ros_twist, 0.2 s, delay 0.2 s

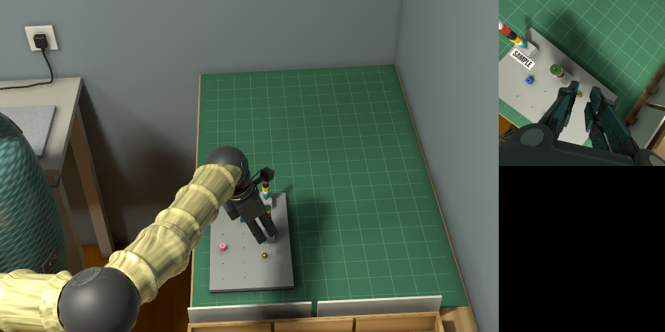R 608 231 111, 23 22 -95, 68 -73 0, 22. Camera 993 -807 1315, -27 69 -67, 94 33 -4

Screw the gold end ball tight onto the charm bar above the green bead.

twist: {linear: {x: 0.004, y: 0.000, z: -0.087}, angular: {x: -0.42, y: 0.34, z: 0.37}}
gripper: {position: 0.022}
